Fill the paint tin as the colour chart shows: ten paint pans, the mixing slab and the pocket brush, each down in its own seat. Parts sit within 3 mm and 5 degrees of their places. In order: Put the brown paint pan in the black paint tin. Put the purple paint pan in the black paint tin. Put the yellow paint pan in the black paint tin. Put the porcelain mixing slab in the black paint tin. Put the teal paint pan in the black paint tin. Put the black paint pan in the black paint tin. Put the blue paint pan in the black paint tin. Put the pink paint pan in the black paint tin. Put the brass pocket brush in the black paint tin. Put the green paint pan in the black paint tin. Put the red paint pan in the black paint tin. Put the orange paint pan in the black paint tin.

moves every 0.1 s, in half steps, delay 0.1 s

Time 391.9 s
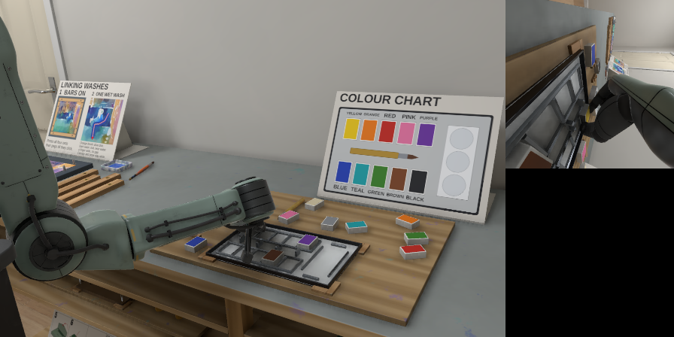C519 R489616496542561567416498554013t519535648i520579650m508554575r487552568e419568400

hold
Rt501507499i501492498
R500502500498500501500t500502500i500497500
Rt500499500i500501500
R500502500496500502500
Rt500499500i500501500
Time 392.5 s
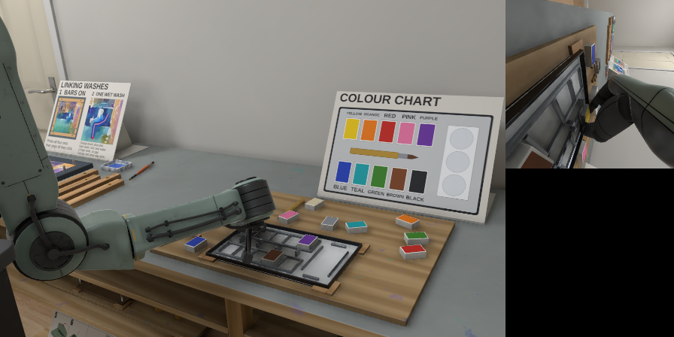C519 R489616496542562567416498554014t519534649i520580650m508554575r487552568e419568400

R500500500i500501500
R498492501502500499500t500497500i499503500
R498480501504500498500t500493500i499508500m500499504r500499503
R495468507504498498500t500490500i499510500m500498508r500498507
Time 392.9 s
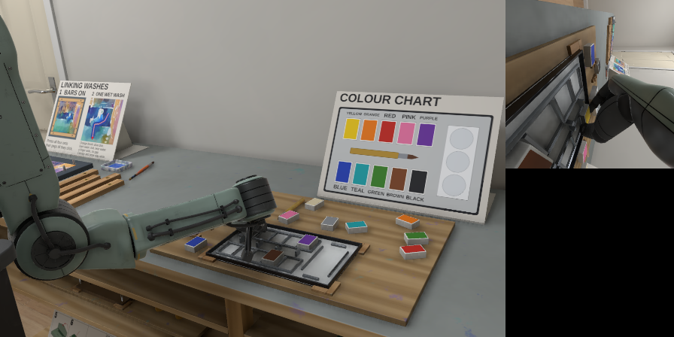C519 R489615496542562567416498554018t519531649i520583650m508554576r487551568e419568400

R492460518502496499500t501489500i500510500m500498509r500497508
R486466537500492500500t501489500i500510500m499500508r500499506
R480478552500486500500t500488500i500510500m499500506r500499505
R473490564500484500500t500488500i500510500
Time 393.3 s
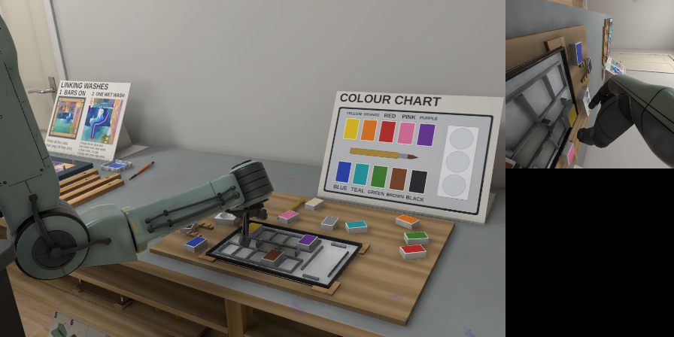C519 R486608502539561569414498550037t519518649i519596650m508552587r487549577e422568403

R469498573500482500500t500490500i500508500m500500502
R468504572500482500500
R472510562500484500500
R478518548500488500500
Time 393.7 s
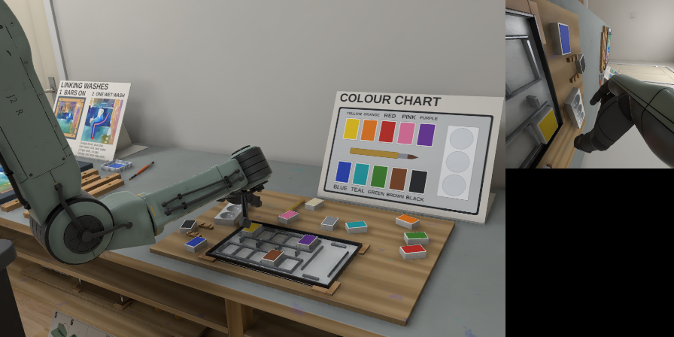C519 R479608517530561573408499539053t519506649i519606650m508552589r487548579e428566411

R484522534503490501500
R493514517
hold
R499500498
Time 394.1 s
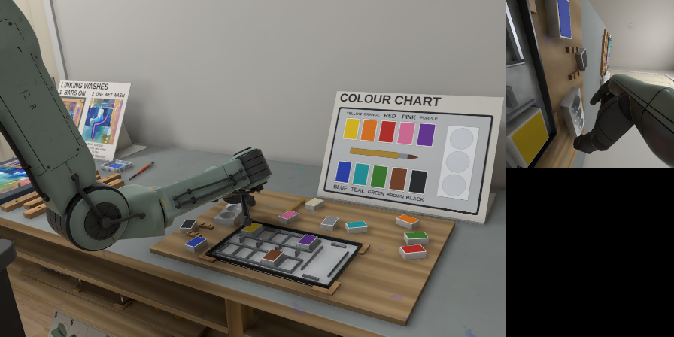C519 R477611524526561575406498534054t519506649i519606650m508552589r487548579e430565414

hold
R500502500t500502500
R500514500t500506500i500497500
R500526500t500509500i500493500
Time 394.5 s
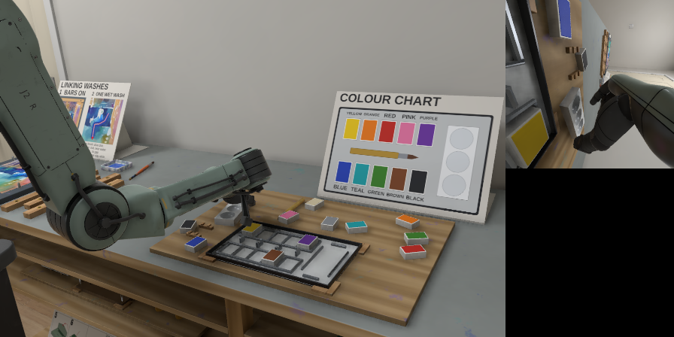C519 R476612524526561575406498534053t519507649i519606650m508552589r487548579e430565414

R500526500t500511500i500490500
R500520500t500511500i500490500
Rt500510500i500490500
R500502500t500509500i500490500
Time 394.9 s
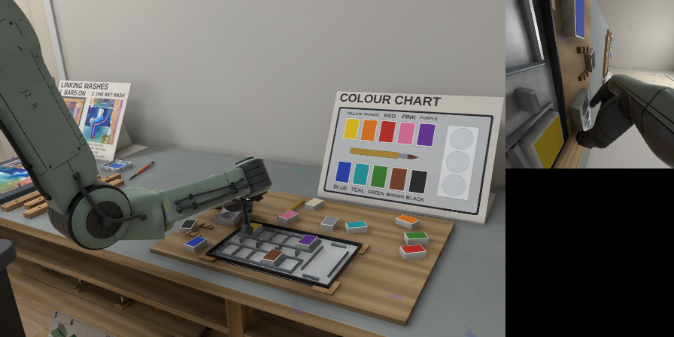C519 R476617523526561575406498534036t519519649i519596650m508552589r487548579e431565414

Rt500496500i500494500
Rt501500499i501496499
Rt501507498i501491498m500500498r500501498
Rt501515498i502486497m500500496r500500496
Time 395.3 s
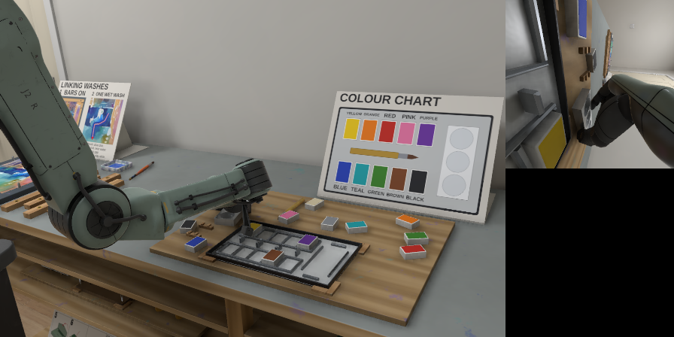C519 R476617523526561575406498534031t520520649i520589650m508552589r487548579e431565414

R499498498t501515498i502486497
R499488498t501516498i502485497m500500496r500500497
R501476497m500500496r500500497
R507464492500502500500m500500496r500500497
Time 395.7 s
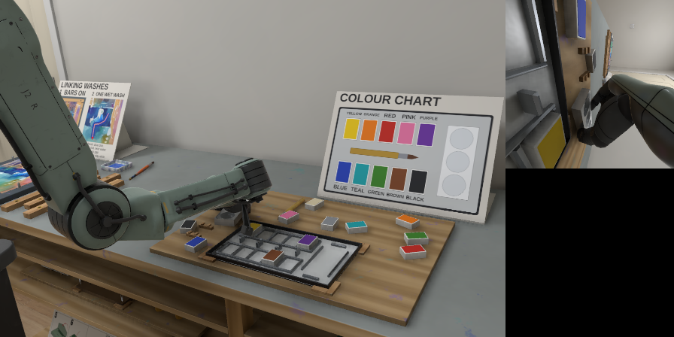C519 R476616523526561575406498534029t520522648i520588650m508552585r487548575e431565414

R515460481m500500496r500501497
R528466463500504500500m500500496r500501497
R542478446500506500500
R552488432500506500500m500501497r500501497
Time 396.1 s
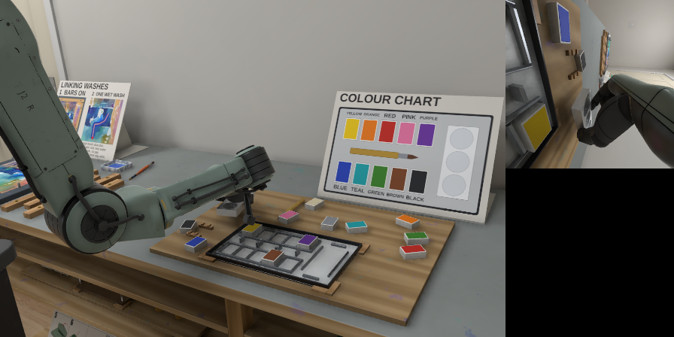C519 R481608517527561575407498536029t520522649i520588650m508552579r487549571e430566410

R558496422500506500500
R561500418500508500500
R560502421498508501500m500501499r499502499
R561500420497508499500
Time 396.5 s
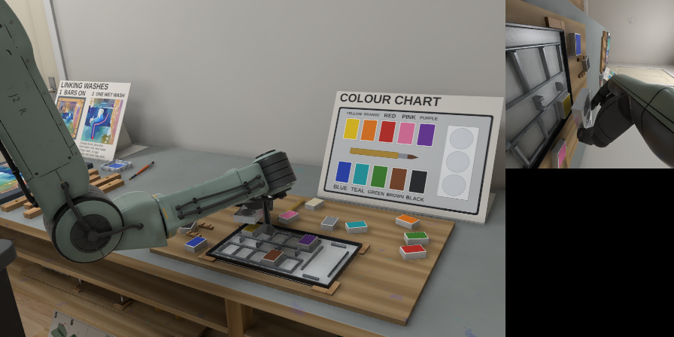C519 R494607500531561573409498541029t520522649i520588650m508553576r487550568e431566406

R561500420499508498500
R561500418500508500500
R561500418498510501500
R563500419497510499500
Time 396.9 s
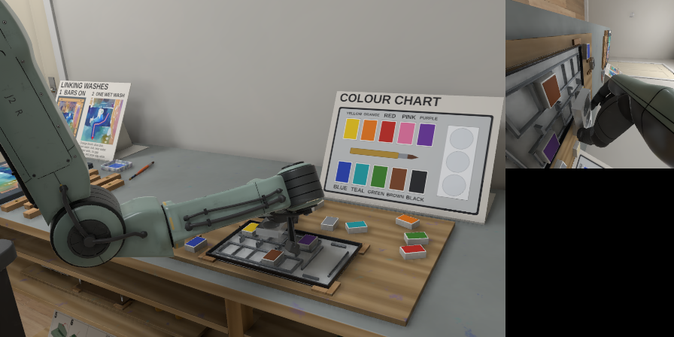C519 R505607484534561572411497545030t520522649i520588650m508554576r486552568e434566404

R561502420499508498500
R557506424499506498500
R552508432498506501500
R542516446498506501500
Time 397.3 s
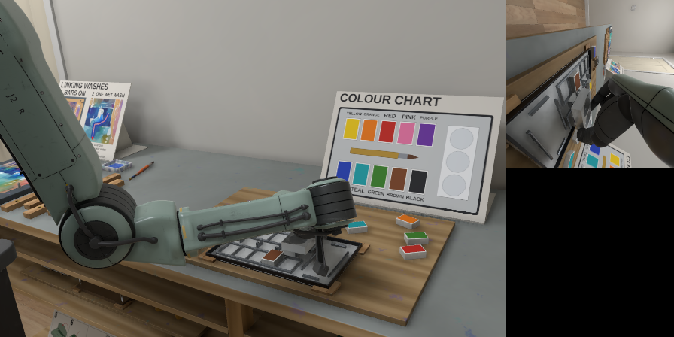C519 R520608465539560569414498550030t520522649i520588650m508554576r486552568e442564400

R529520464
R513514482497504499500
hold
hold
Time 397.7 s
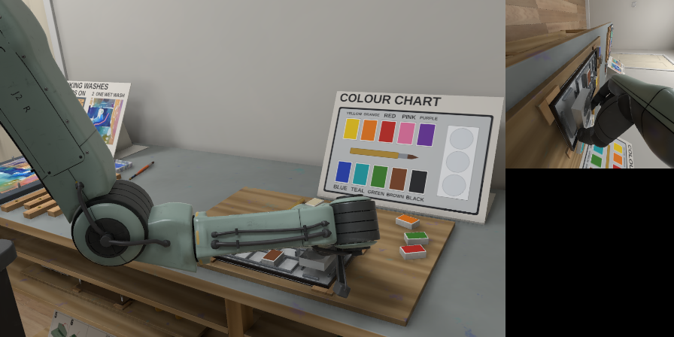C519 R525611458541561568415498553030t520522649i520588650m508554576r486552568e445563398

hold
R500510500
R499520503
R499520503
